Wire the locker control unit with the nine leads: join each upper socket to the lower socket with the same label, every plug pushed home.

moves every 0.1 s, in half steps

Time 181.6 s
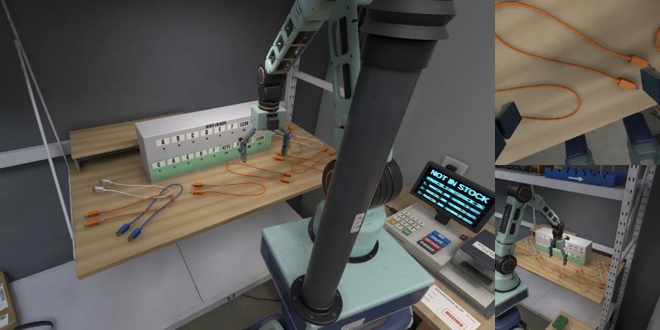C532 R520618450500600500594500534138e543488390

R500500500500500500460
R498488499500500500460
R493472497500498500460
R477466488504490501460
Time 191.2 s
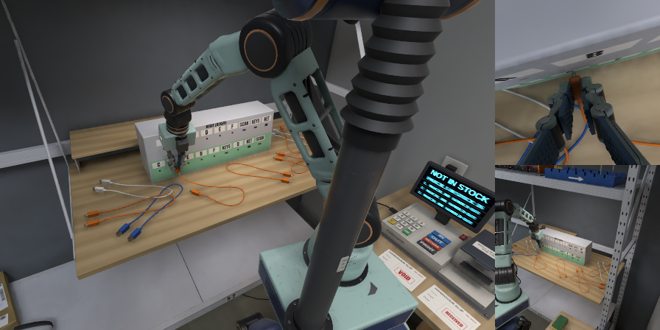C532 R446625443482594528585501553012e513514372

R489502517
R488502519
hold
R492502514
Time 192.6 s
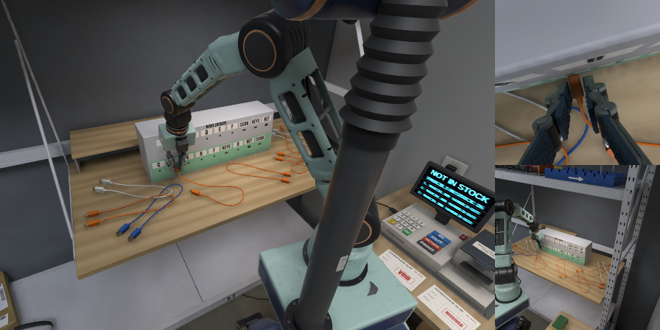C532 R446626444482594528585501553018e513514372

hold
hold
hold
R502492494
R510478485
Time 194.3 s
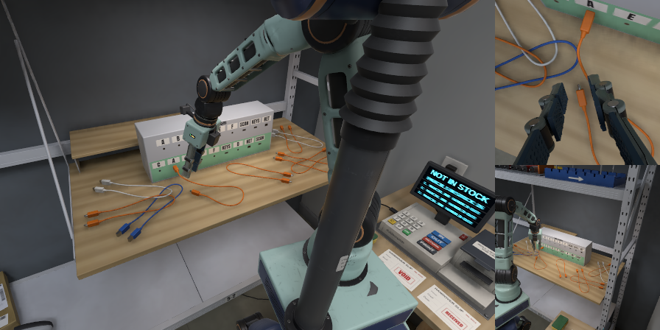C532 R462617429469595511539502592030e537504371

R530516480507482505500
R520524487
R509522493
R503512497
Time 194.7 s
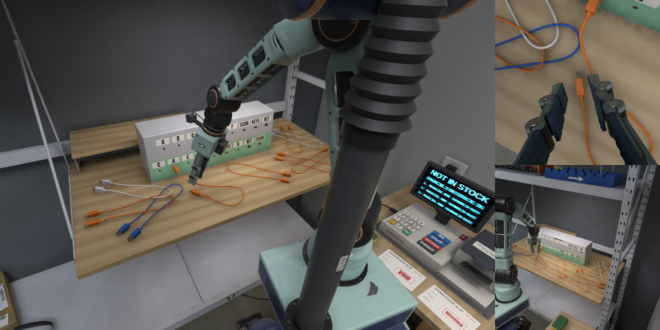C532 R466621426467594511534501594030e540503370

hold
hold
R500500500
R500504500500502500493
R499512497500506500500
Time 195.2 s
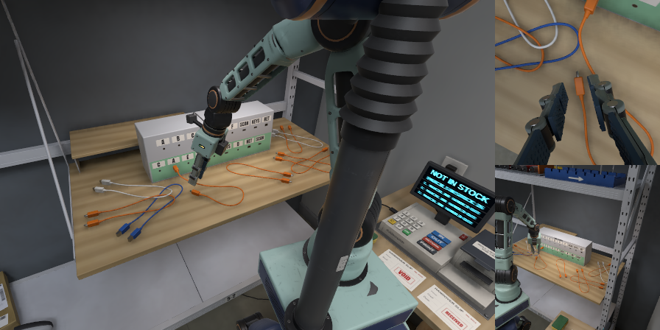C532 R466622426467594511534501594029e540503370

R500528496500512500500
R500546496500516500500
R501552496500512500500
R501542498500506500500
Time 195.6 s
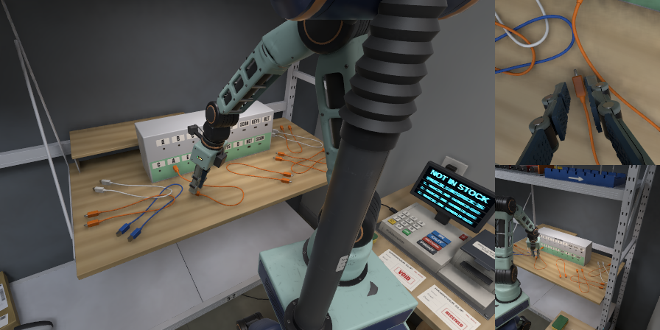C532 R466631425469594514543501590023e536505372

R502528501
R500518500
R500512500
R500508500
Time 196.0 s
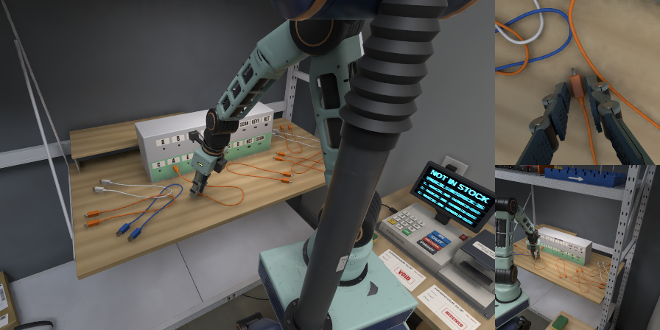C532 R466635425469594514543501590023e533506374

R500504500
hold
hold
R500504500500500500477
hold
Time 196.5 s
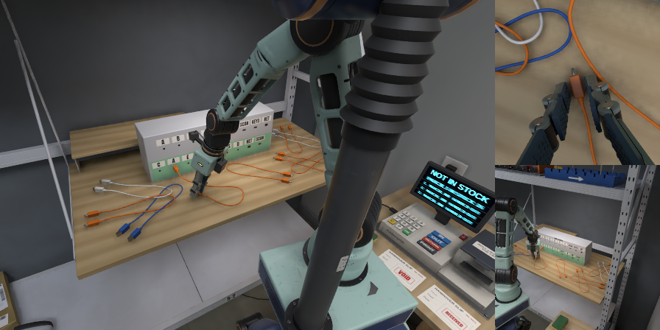C532 R466635425469594515544500590020e533506374

hold
hold
hold
hold
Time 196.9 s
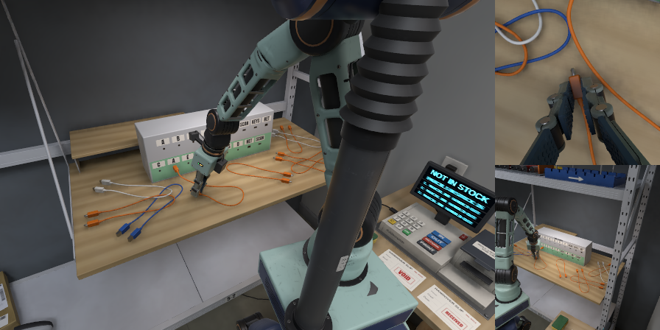C532 R466635425469594515544500590012e533506374

R499496497
R497486497
R492470499500502500500
R487458499500506500500
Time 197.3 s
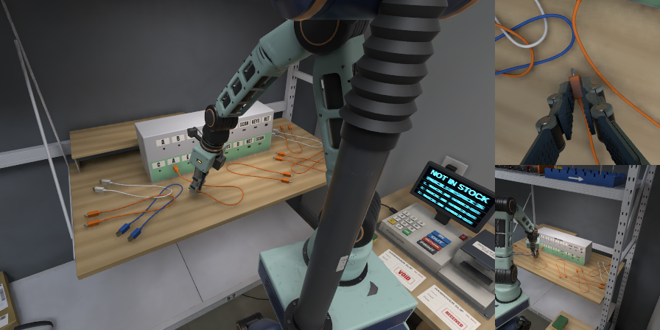C532 R465632425469594515544501590012e534505372

R479452498498514499500
R471452497494522498500
R464450498493526497500
R461448500491528496500
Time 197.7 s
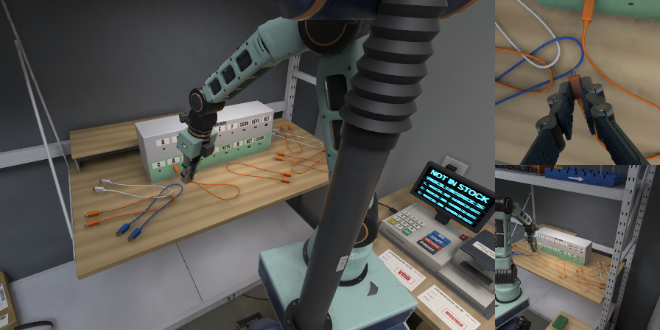C532 R459621425472595516557503582012e535504368

R463448500493528497500
R466450504496530499500
R471456508503530499500e485504483
R472462510506530500500
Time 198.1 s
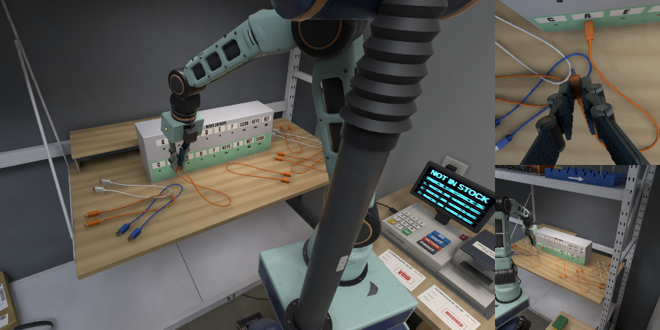C532 R452609426478596520575504566012e532505366

R471470514510528502500
R474478522510524502500
R475488524506518500500
R476498527504510500500
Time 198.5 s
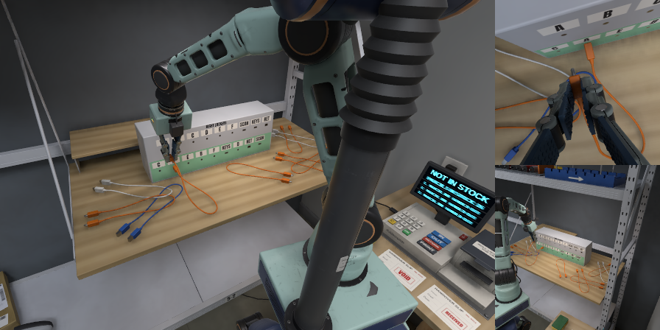C532 R447605430481594528584501554012e527507364

R483504521
hold
hold
hold
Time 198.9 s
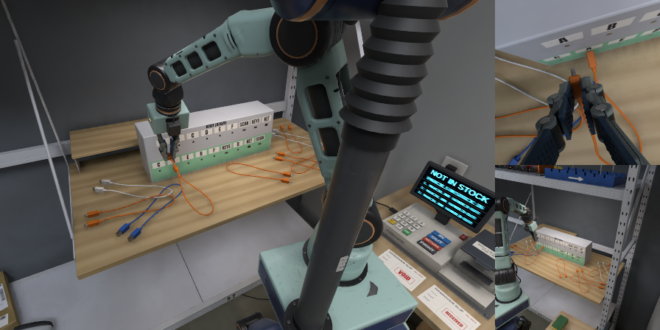C532 R444606432482594529585500553012e524508365

hold
R492498514
R485498526499500502500
R485500526
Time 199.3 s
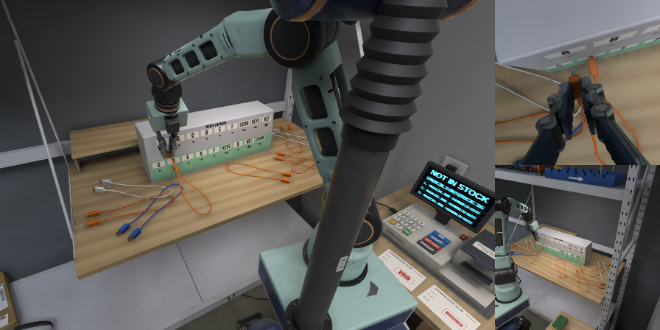C532 R443606436482594529585501552012e522509366

R489500517
R492498514502500501500
R493500512
R493500512
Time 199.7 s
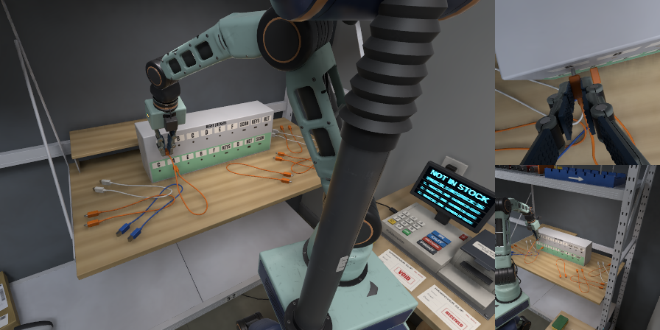C532 R441605439481594529585500553012e520510368

R493500512
R493500512
R492500514
R489500517
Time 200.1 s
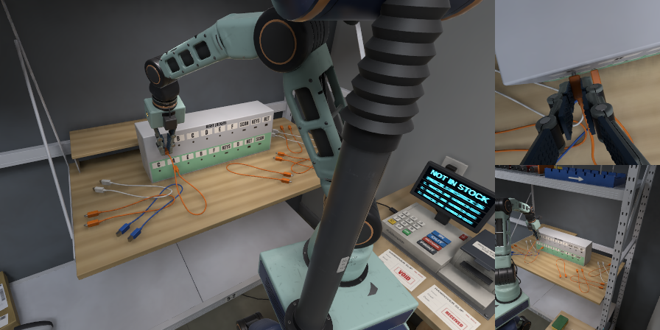C532 R440605440482594528585500553012e519511369

R488500519
R490500515
hold
hold
R499500504
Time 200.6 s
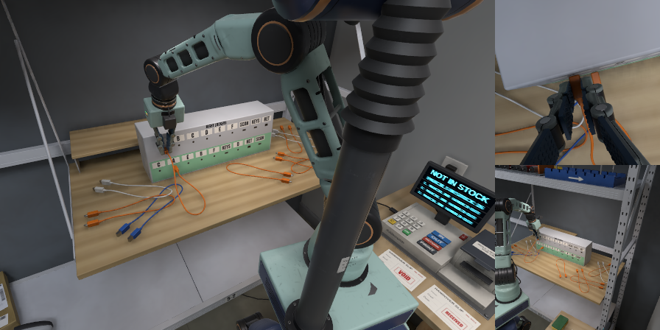C532 R440605440482594528585500553012e518512370

R503502497
R504500495
hold
hold
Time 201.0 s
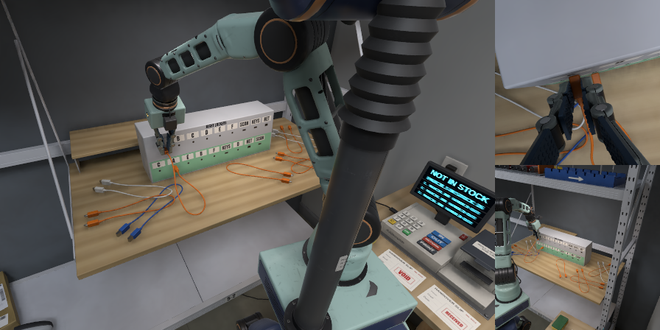C532 R440605440481594530585501553012e519511369

R503500497498500499518
hold
hold
hold
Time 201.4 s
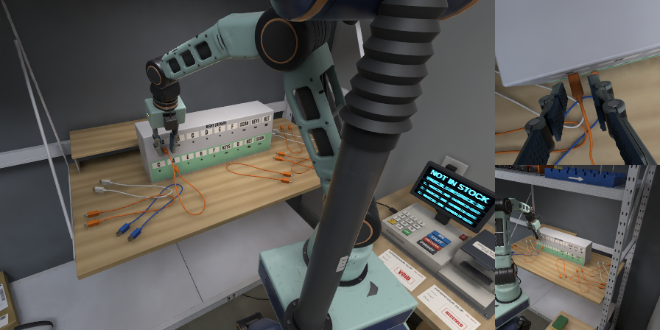C532 R440605440481594529585501553030e519511369

hold
hold
R504492495
R514478486
R528464479501508498500
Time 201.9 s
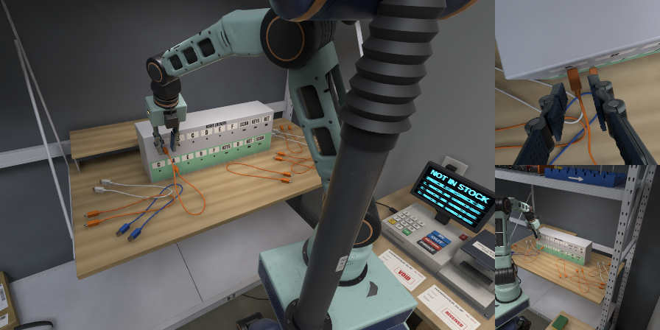C532 R442602438481594529585501552030e521509368

R546456476501520496500
R559456476502532494500
R569464483504546495500
R573474490505556493500
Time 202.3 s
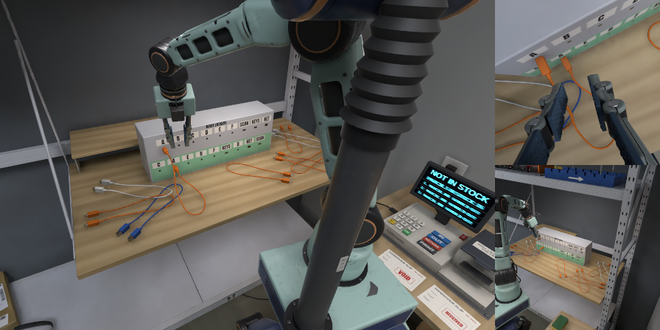C532 R456594433493593535596497527030e530505363

R575484496503560493500
R573490501505558493500
R574494504505560493500
R573498506505558493500
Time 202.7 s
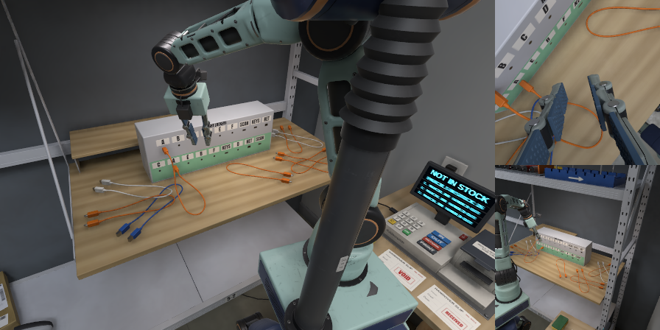C532 R471592433512592536598494483030e534504361

R572502508507558494500
R575506506506560496500
R576508509507560499500e495500496
R579512512506558500500
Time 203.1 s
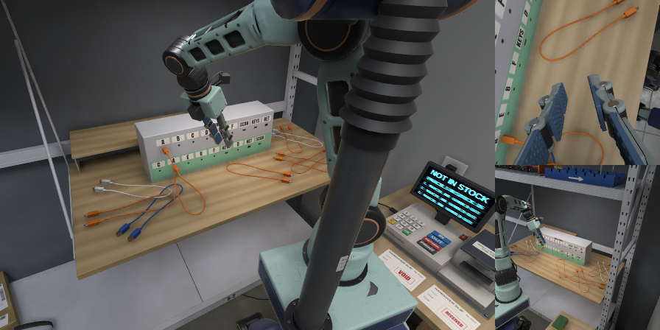C532 R486593435528590532584494446030e534504361

R577514512504556501500
R580518515503558503500
R578524516505558504500
R579528519504558506500
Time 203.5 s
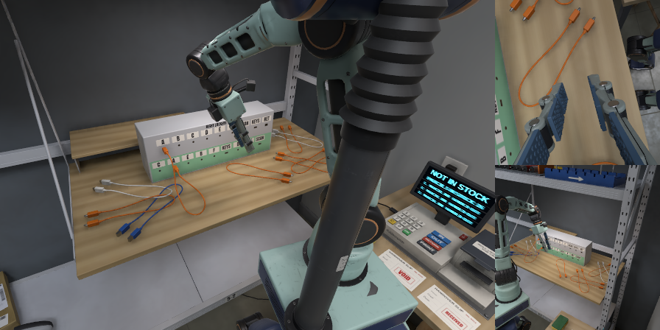C532 R503597437537591521554498416030e534504362

R576532520501556507500
R575536522501558507500
R573540523501558507500
R571544522500558506500
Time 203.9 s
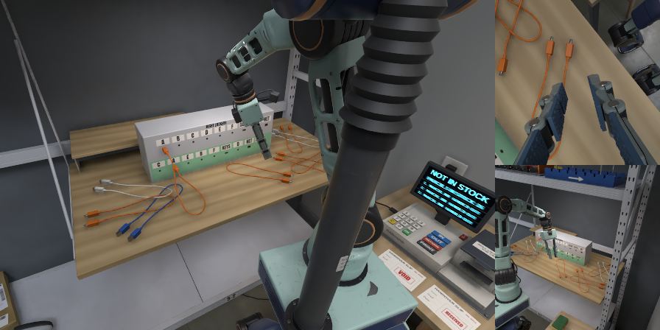C532 R519605442538592506513501401030e532505367

R573548523500556506500
R566550522500548506500
R559550519500534504500
R545546516499518502500
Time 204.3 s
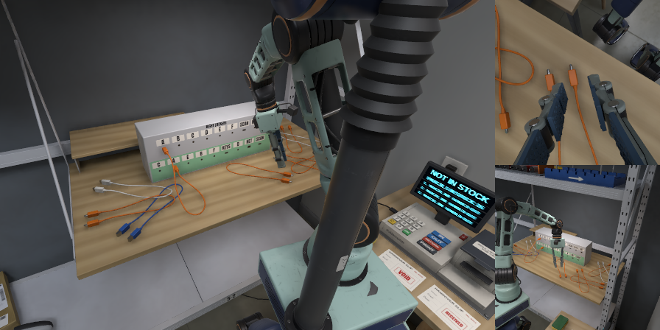C532 R536617446533594491475499403030e525509375

R527538509500506500500
R511526504
R504512501502500501500
hold
